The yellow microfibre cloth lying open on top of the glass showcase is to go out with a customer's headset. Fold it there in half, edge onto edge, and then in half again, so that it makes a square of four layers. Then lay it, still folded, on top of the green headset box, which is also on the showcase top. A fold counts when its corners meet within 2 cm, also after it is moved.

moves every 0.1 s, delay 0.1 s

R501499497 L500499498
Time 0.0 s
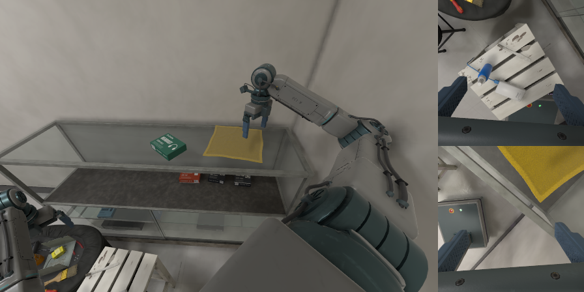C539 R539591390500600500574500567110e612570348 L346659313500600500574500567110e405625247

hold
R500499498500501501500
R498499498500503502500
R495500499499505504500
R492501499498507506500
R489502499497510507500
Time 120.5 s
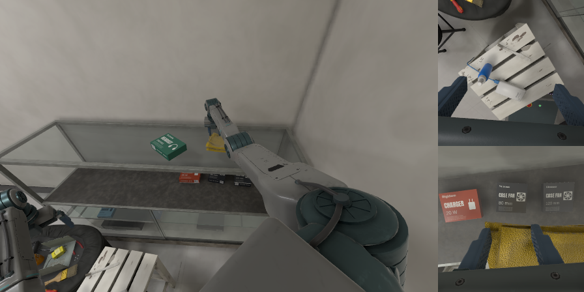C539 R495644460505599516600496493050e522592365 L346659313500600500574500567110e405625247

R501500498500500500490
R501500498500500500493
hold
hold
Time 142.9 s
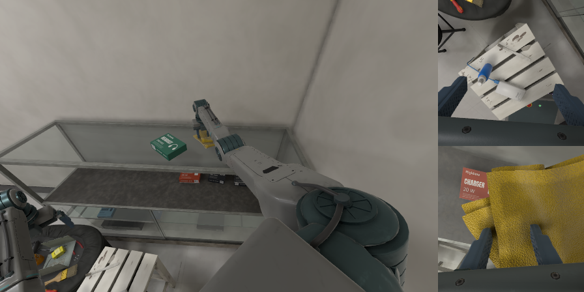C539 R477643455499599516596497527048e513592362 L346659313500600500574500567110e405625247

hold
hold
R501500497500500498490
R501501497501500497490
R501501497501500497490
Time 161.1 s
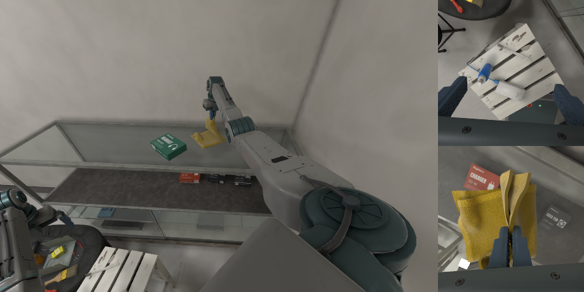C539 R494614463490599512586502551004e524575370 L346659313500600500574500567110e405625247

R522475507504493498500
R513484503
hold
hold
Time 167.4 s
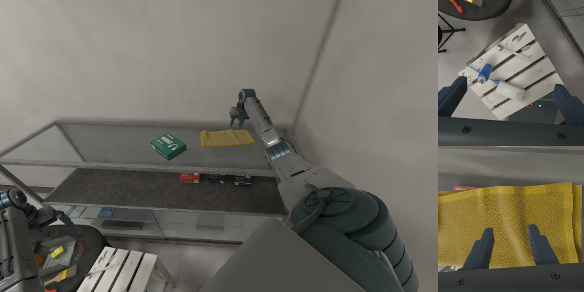C539 R521626459485596523598512514044e552601363 L346659313500600500574500567110e405625247

R442495505504501483500
R442499505504501483500
R442504505504501484500
R442509505504502486500
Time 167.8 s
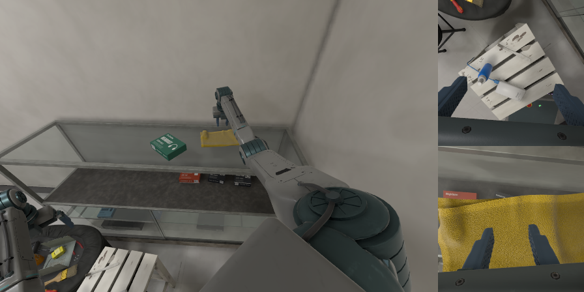C539 R502626461504596527599493513044e528597364 L346659313500600500574500567110e405625247

R446510504504502488500
R455509503504501490500
R468506501503500493500
R483503500
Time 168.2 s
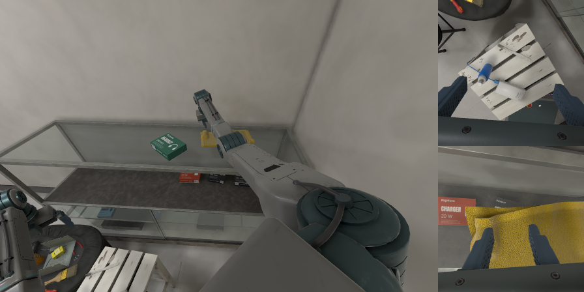C539 R485630463518594530597479510044e511586363 L346659313500600500574500567110e406625247

R494500498502500499500
hold
hold
hold
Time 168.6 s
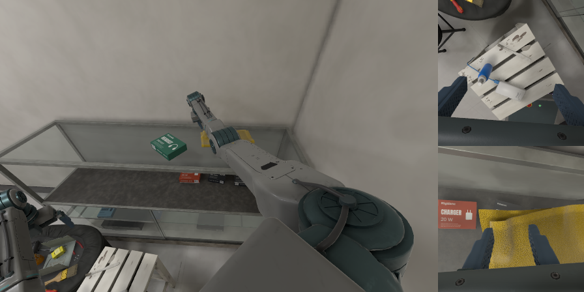C539 R481631464519593532597476510044e509586363 L346659313500600500574500567110e406625247

R502502499501500501500
R503505500502499503500
R505510502503498505500
R507513504503497506500
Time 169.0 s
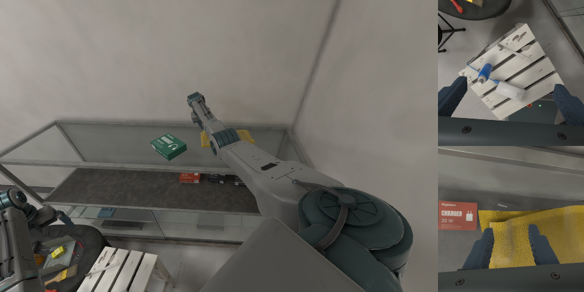C539 R482632464518593533597477510044e509587363 L346659313500600500574500567110e406625247

R508515504503498506500
R508516503503498505500
R508516501
R508514499
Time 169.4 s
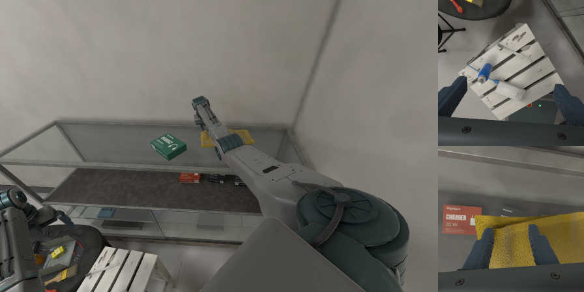C539 R484638466511593536598484512044e514594362 L346659313500600500574500567110e405625247

R510509499
R510504498
R508500499
hold
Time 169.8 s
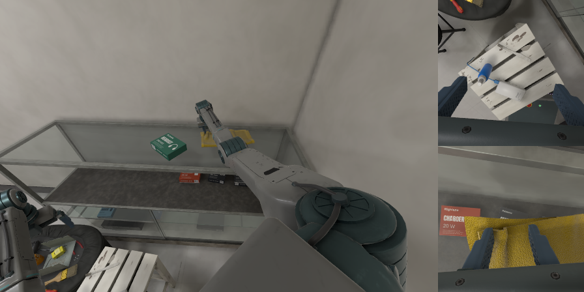C539 R487641467510592537598484512044e517596362 L346659313500600500574500567110e406625247

hold
hold
hold
R503498497
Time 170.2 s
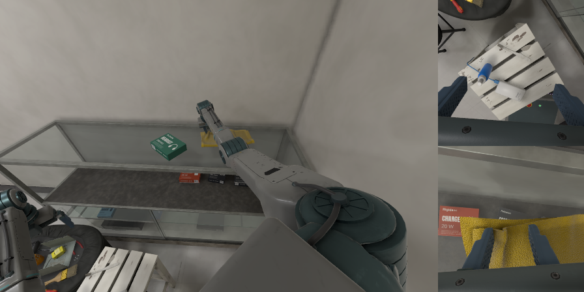C539 R488642467510592537598485512044e517596362 L346659313500600500574500567110e405625247

R505499497501501500500
R506499498
R503499498
R497498498
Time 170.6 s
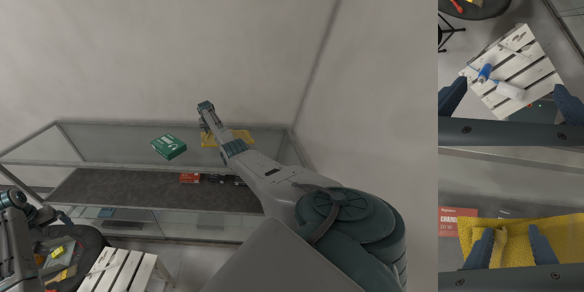C539 R489642467510592537598484512044e518597362 L346659313500600500574500567110e405625247

R492498498
R489498498
R488498498
R489499497
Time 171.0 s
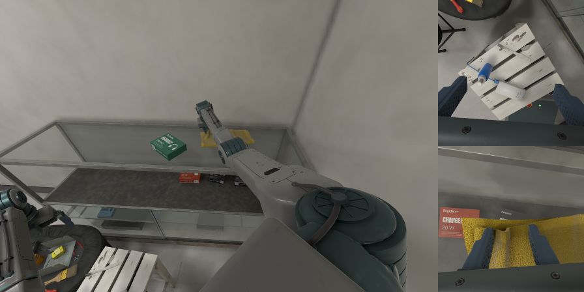C539 R486642467510592538598484512044e516595362 L346659313500600500574500567110e406625247

R489498497
hold
hold
R499498497
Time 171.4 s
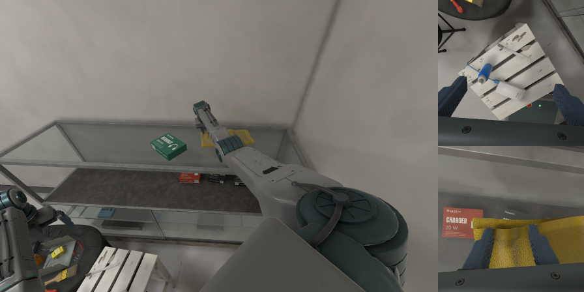C539 R483642467510592538598484511044e514593362 L346659313500600500574500567110e405625247

hold
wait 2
R502485498
R506473497
R519463495498500502500
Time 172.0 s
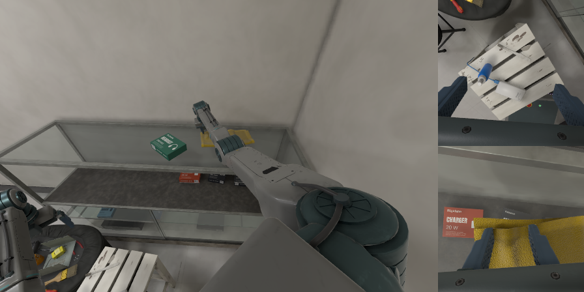C539 R483640467510592538598484512044e514593362 L346659313500600500574500567110e406625247

R534463491495499504500
R548468488492499506500
R556475487491499507500
R560481486491499507500
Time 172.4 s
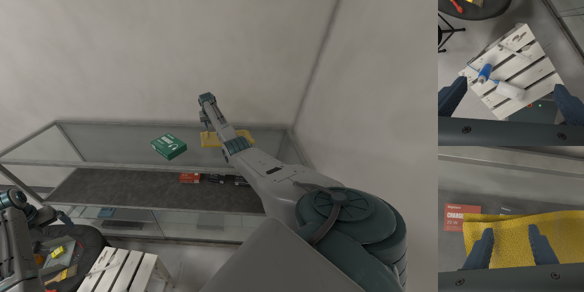C539 R492630465507594534599488513044e522596363 L346659313500600500574500567110e406625247

R561484486491499507500
R561490486491499506500
R561496486491499506500
R562501486492499506500
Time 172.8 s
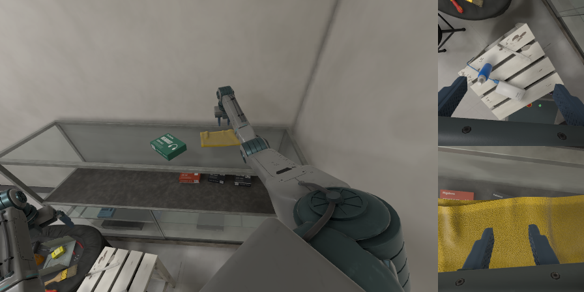C539 R512625461499597524599498515044e539598365 L346659313500600500574500567110e405625247

R563504487493499506500
R563505487493499505500
R561504487493499505500
R552503488494499504500
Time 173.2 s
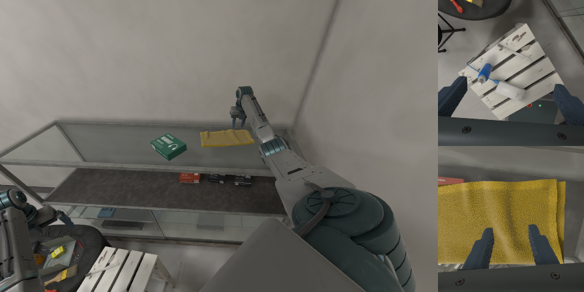C539 R532627457492599515599506516044e558598364 L346659313500600500574500567110e405625247

R540501491495500504500
R524500494
R511499496
hold
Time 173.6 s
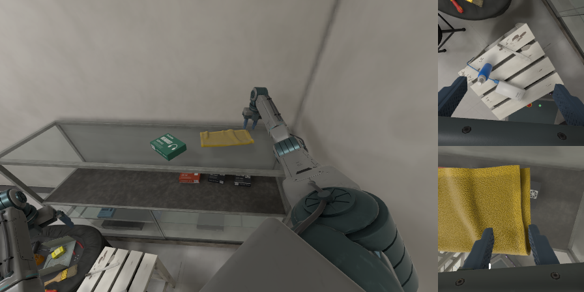C539 R547628455487599509598511516044e569596363 L346659313500600500574500567110e405625247

hold
hold
R501498498
hold
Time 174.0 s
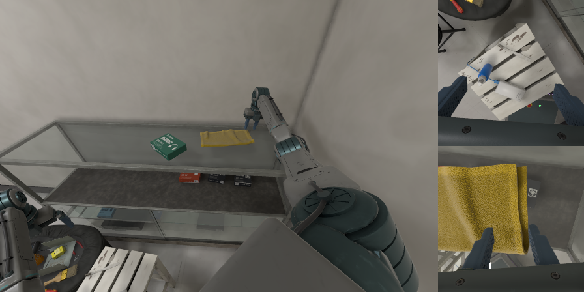C539 R548628455487599508598512516044e570596363 L346659313500600500574500567110e405625247

R501499498
R500504500
R500511502499501500500
R500520503498501500500
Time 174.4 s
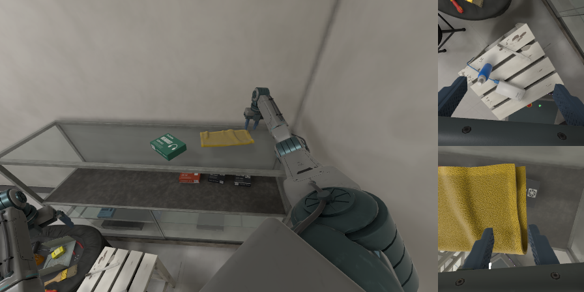C539 R548629455487599508598511516044e569596363 L346659313500600500574500567110e405625247

R500526504497501500500
R500530503
R500530501
R500526499
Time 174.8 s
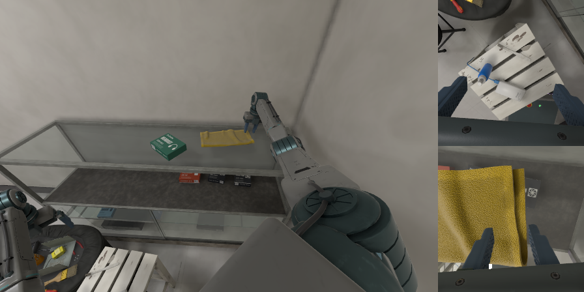C539 R548637457487599506598512514044e565595364 L346659313500600500574500567110e405625247

R500520498
R501512498
hold
hold
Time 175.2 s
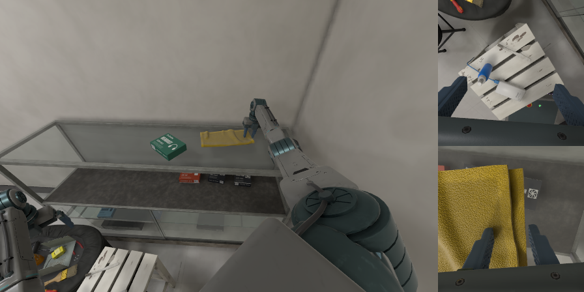C539 R548645457487599505598512514044e564597363 L346659313500600500574500567110e405625247

hold
R500498498500501499460
R500498498500501499490
R500499498500500500460
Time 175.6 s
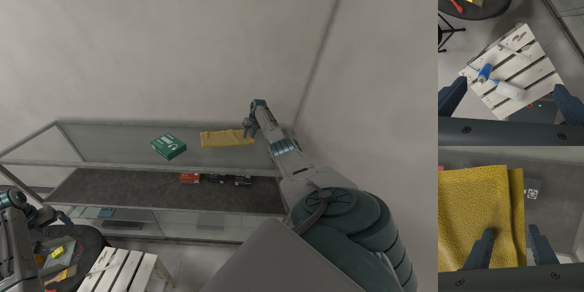C539 R549646457488599506598512514044e564597364 L346659313500600500574500567110e405625247

R500500498500500500460
R500500498500500500490
R500501498500500500490
R499501498500500500490
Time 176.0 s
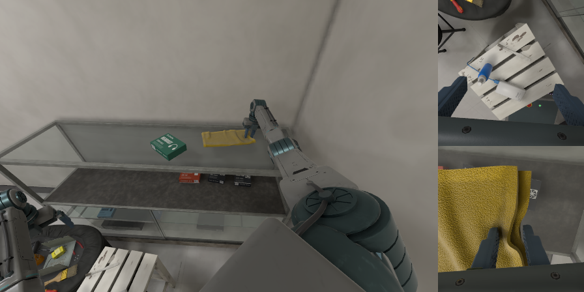C539 R548646457487599505598512514009e564597364 L346659313500600500574500567110e405625247

R500502498500500500495
R500502498500500500490
R500502498500500500490
R500502498500500500490
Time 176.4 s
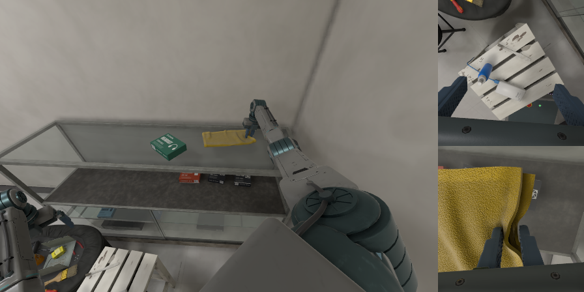C539 R548646457487599506598512514009e563597364 L346659313500600500574500567110e405625247

R500503498500500499495
hold
R500502498500500499494
R500502498500500500494
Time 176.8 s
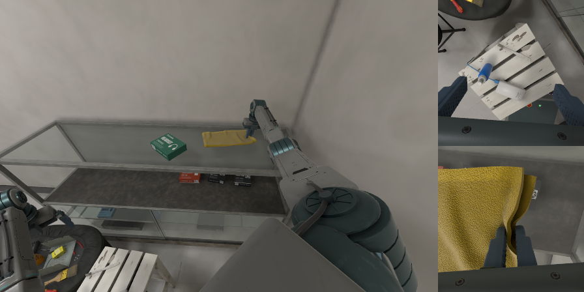C539 R549646458488599506598511514007e563597364 L346659313500600500574500567110e405625248

hold
hold
hold
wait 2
R497491498500500498500
